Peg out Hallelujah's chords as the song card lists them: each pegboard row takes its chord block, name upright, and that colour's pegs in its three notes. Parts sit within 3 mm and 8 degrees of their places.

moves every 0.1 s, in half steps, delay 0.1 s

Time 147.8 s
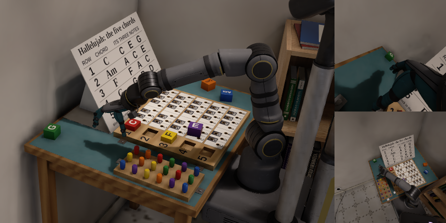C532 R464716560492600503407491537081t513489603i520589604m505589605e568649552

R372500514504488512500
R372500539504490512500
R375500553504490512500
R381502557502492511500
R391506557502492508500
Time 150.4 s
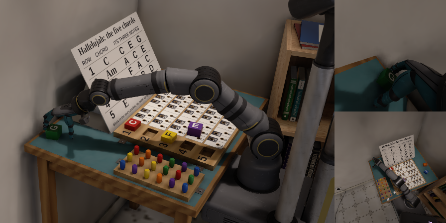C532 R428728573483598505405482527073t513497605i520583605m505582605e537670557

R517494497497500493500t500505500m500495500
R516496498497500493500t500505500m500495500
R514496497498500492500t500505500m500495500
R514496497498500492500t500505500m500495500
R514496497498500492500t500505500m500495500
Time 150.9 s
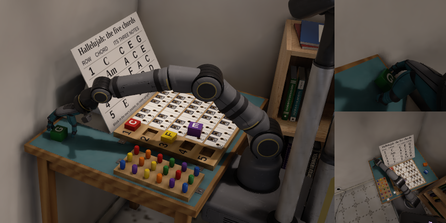C532 R431727572488599503405488527062t513504604i520583605m505575605e539668558

R514496497497500493500t500505500m500495500
R511496498497500493500t500504500m500495500
R511496498497500493500t500504500m500495500
R508498498498500492500t500504500m500495500
R507498500498500492500t500504500m500495500
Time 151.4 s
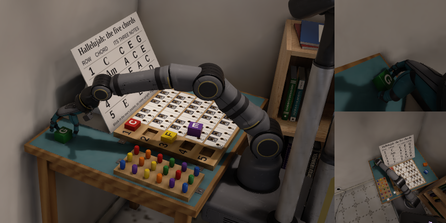C532 R434727571493600502404493527053t513510604i520583605m505568605e539667558

R504498501498500492500m500495500
R504498501497500493500t500503500m500495500
R502498501497500493500t500503500m500495500
R501498503497500493500t500499500i500499500m500499500
R499498502t500505499i499496501m500498499
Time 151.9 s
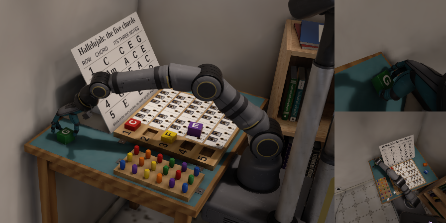C532 R434726571498600500404498527047t513513605i520583605m505562606e539668559

Rt501512498i499492501m500495498
Rt501516497i499491501m500493497
Rm500492498
Rt500513497i500495500m500489497
Ri500496500m500487497
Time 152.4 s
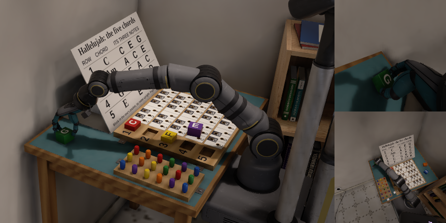C532 R434726571500600500404500527038t514518604i519573606m505564605e538669559

hold
Rt500513498i500498500m500486497
Rt500507499i500499500m500493499
Rt500501500i500501500m500501500
Rt500500499i500502500
Rt500499500i500503500m500502499
Rt500498500i500504500m500502499
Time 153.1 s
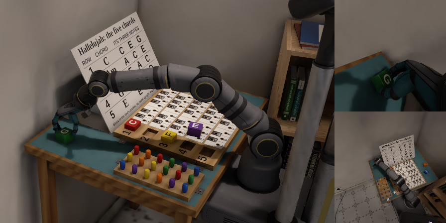C532 R434726571500600500404500527039t514516604i519571606m506565606e538669559

Rt500497500i500504500m500503500
Rt500488501i500510500m500511500
Rt499488500
Rt499490500i500505499
Rt499495500i500500499
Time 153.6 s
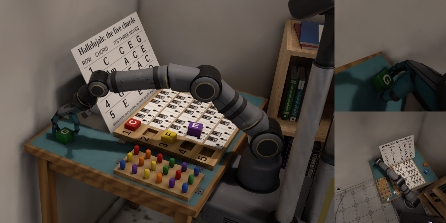C532 R434726571500600500404500527058t513507605i519582606m506574606e538669559

Rt500497500i501498499
Ri501497499
Ri500496500
Ri500497500
R501496503
R501492503
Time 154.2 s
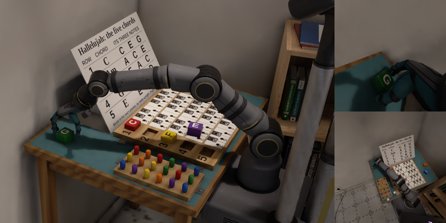C532 R434726571500600500404500527063t513502604i520577605m506577605e538669559

R502484501
R502474501
R502462501
R502454501
R499458502
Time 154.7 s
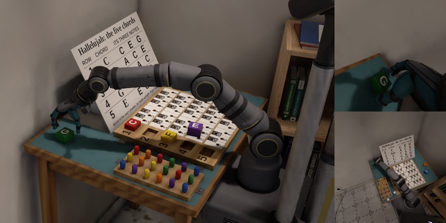C532 R434722571500600500404500527063t513502604i520577605m506577605e538669559

R499472502
hold
R502494501
hold
hold
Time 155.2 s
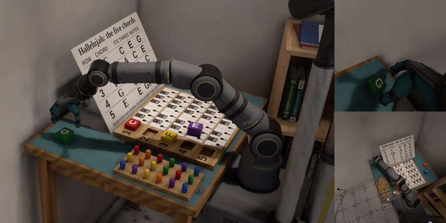C532 R434717571500600500404500527063t513502604i520577605m506577605e538669559

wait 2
R498494499500518500500t500502500i500499500m500499500
R496490495500534500500t500508501i500496501m500496500
R496492492500544500500t500502500i500499500m500499500
R495500494502544501500t500508500i500496500m500496500
R496504495502532501500t500498500i500500499m499500500
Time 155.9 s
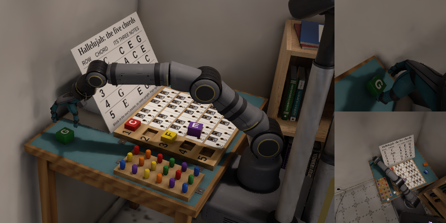C532 R434716570500600499410500543056t513506605i520575606m506575605e537671555

Rm499500500
R500502500i500501500m500501500
R501500503500502500500
hold
hold
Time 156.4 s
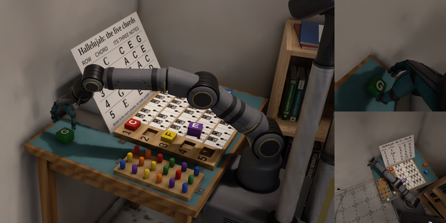C532 R433717569500600500415500553057t513504605i520575605m505574605e536672553

R502500501
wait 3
R500516500
R501534498i500497500m500497500
R501546498t500502500i500495500m500495500
R502546501i500495500m500495500
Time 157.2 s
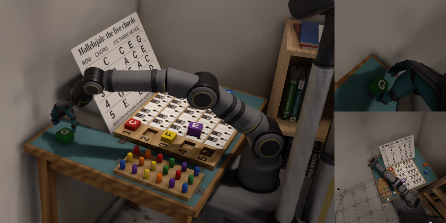C532 R433720569500600500415500553056t513504605i520573605m505573605e536672553

R502534501i500495500m500495500
R501522503t500502500i500495500m500495500
Rt500502500i500495500m500495500
Rt500503500i500495500m500495500
R500500500i500495500m500495500
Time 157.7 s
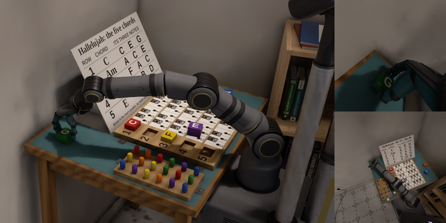C532 R433726569500600500415500553046t513507605i520566605m505565605e535672552

Rt500503500i500495500m500495500
Rt500503500i500495500m500495500
Rt500504500i500495500m500495500
R502492501t500505500i500495500m500495500
R502486501t500503499i500499499m500499499
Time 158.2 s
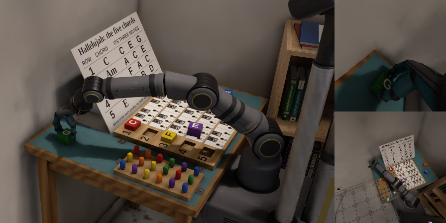C532 R433726569500600500415500553036t513510605i520559606m505559606e535673552

R501474503t500509499i499497499m500497498
R501464503t501516497i499494498m500494497
R501450503t501517497i499492498m500492497
R502440501t501518497i499491498m500491498
R502440501i499490498
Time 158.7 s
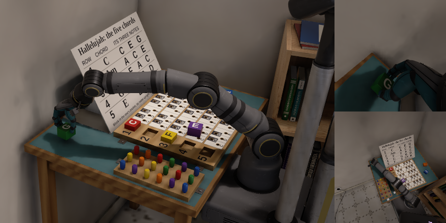C532 R433720569500600500415500553034t513512604i520559605m506559605e536672553

R502450501
R502468501m499491497
hold
hold
hold
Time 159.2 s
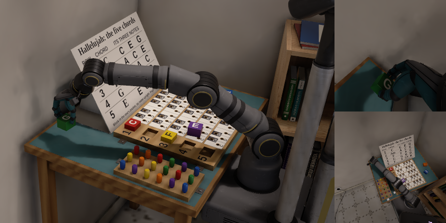C532 R434712569500600500415500553034t513512604i520558605m505558605e536672553

hold
B497500500
B487499499
B472498498
B458497498
B448496498
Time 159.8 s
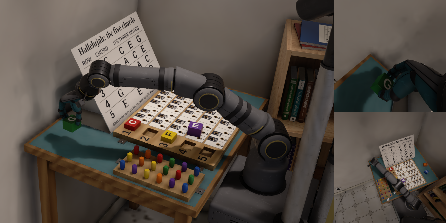C532 R440713567500600500415500553034t513512604i520558605m505558605e541672552

B441495497
B438495497
B439496497
B445496497
B454496497
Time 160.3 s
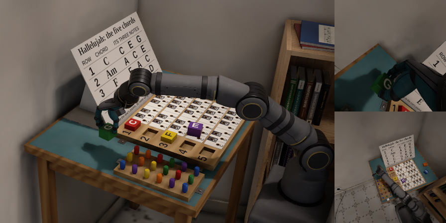C532 R470712558500600500416500554034t513512604i520558605m505558605e569672542

R498500503 B467497498
B481499499
hold
hold
hold
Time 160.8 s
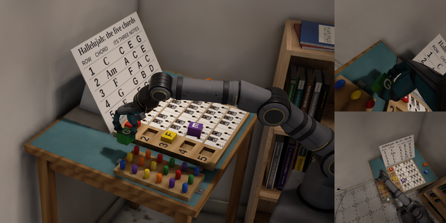C532 R481712554500600500416500555034t513512604i520558605m505558605e583672537

hold
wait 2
R520498506499500502500
R544498510499498504500
R580496517498494506500
R610498522498492511500
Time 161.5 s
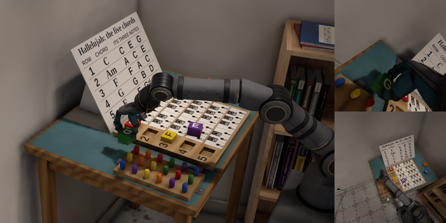C532 R483712555499600500416499555033t513512604i520558605m505558605e585669536

R631498526496490514500
R642500528495488516500
R648502530493486514500
R648506530493486514500
R643512527494488513500
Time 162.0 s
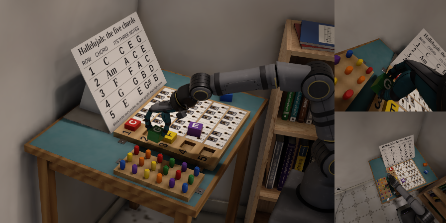C532 R507712559489599497413491548033t513512604i520558605m505558605e612650538

R629522525495492511500
R598534519
R561540513
R529532507498498499500
R511520505
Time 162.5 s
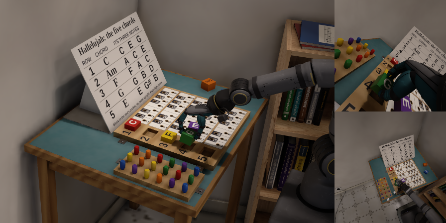C532 R531716563481598494411485544033t513512604i520558605m505558605e635646540

hold
hold
hold
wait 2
R493500507502500501500
R487502513502500504500
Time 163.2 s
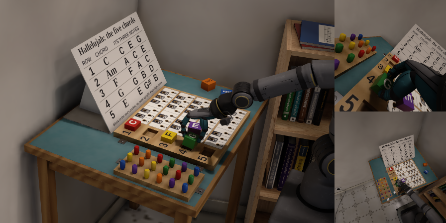C532 R532719563482598493411486543033t513512604i520558605m505558605e635646540

R487502513
R490502508
R495500504
hold
hold
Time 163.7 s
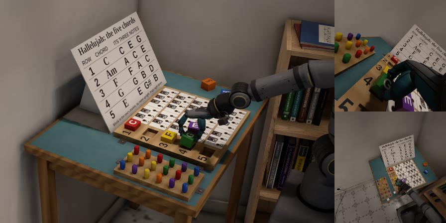C532 R530719565480598494411484543033t513512604i520558605m505558605e633646540

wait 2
R499502502501500503500
R499506502
R501508503
R502510501
R505508503
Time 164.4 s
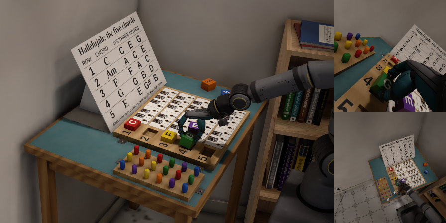C532 R530720565479598495411483543033t513512604i520558605m505558605e633646540

R509506504
R509504504502502497500
R505502503503500492500
R497504501507500483500
R494508498508500477500
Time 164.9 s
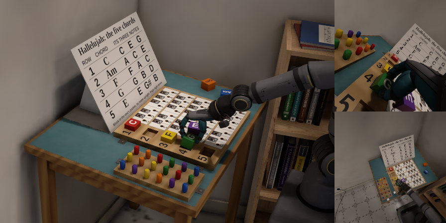C532 R531721565481598496411485543033t513512604i520558605m505558605e633646540

R491512496510500473500
R491516496509500475500
R492518497507500483500
R496516499
R497510501
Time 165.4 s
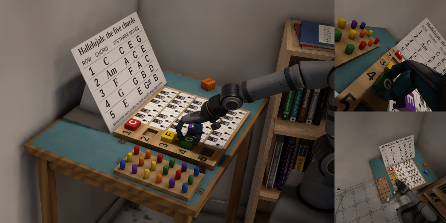C532 R530724565496600501410496542033t513512604i520558605m505558605e627646540

hold
hold
hold
Rt500513498i499493498m500493497
R500498500t500504500i500498500m500498500
R500496500t500499500i500501500m500501500
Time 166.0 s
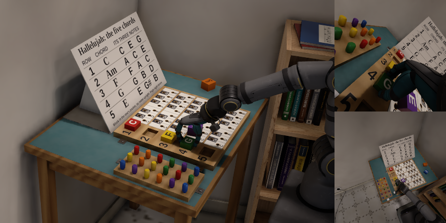C532 R530725565497600501409496542034t513512604i520558605m505558605e626646540

R500492500t500499500i500502500m500502500
R500478500t500499500i500502500m500502500
R503462507i500500499m500500499
R512446529499492497500t500497500i500503500m500503500
R526440555498482496500t500493500i500511500m500512500
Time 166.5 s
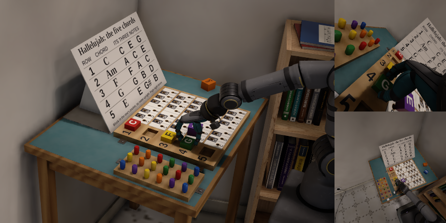C532 R530722565497600501409496542038t513510605i520560605m505560605e627646540

R537446579499474494500t500488500i500517500m500517500
R540460588498470496500t500492500
R535476578499474497500t500497500
R527488558498482499500t500501500
R516496534
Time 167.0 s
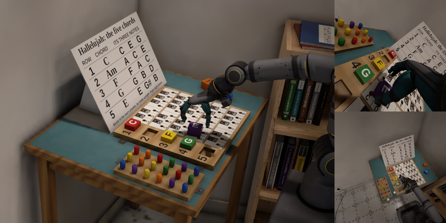C532 R537712578499600500404499528064t513500605i520577605m505577605e631646541

hold
R501502506501498498500
hold
hold
R499500502
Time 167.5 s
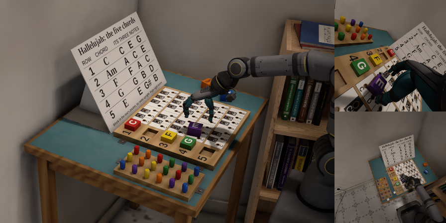C532 R539712582500600500403500524064t513501605i520577605m505577605e631646542

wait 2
R496510499500504500500
R492520497500506500500
R492536495
R495542497t500502500i500496500m500497500
R498540499t500504500i500494500m500495500
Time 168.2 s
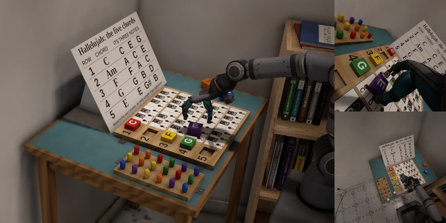C532 R538716582500600500404500526063t513501605i520577605m505577605e629646542

R499532502i500494500m500495500
R499520502t500504500i500494500m500495500
R499512502t500504500i500494500m500495500
Ri500494500m500495500
Rt500504500i500495500m500495500
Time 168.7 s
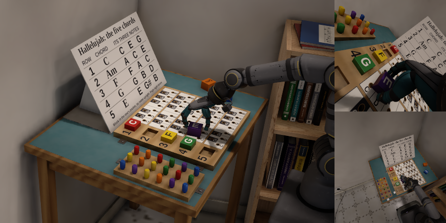C532 R537721582500600500404500526051t513506605i520569605m505571605e627646542

Rt500504500i500495500m500495500
Rt500504500i500495500m500495500
Rt500504500i500496500m500495500
R502498501t500499500i500501500m500495500
R502494501t500506500i500498500m500498500
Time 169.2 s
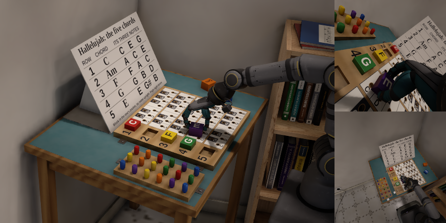C532 R537721582500600500404500526041t513509605i520563605m505563605e627646542

R500486500t500513498i499495499m500496498
R501472496500496500500t501519497i499492499m500494498
R504460491499490502500
R510460478498470503500t501517497i499490498m500491497
R515468467494448506500
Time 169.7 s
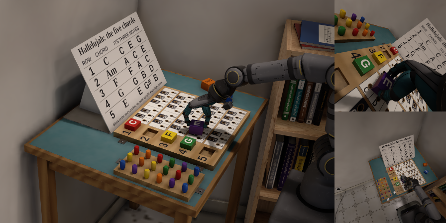C532 R538718581500600500403500525039t513512604i520563605m505564605e629646542

R517480459493432507500
R516488458490424508500
R514494461490422508500
R512496463488420507500
R513498466490420505500
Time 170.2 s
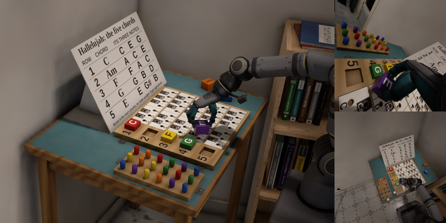C532 R541713573497600494403495477039t513511604i520562605m506563605e628646543

R513500466488422504500
R513502466489422502500
R512504463487422501500
R516508458487422498500
R517514456487426498500
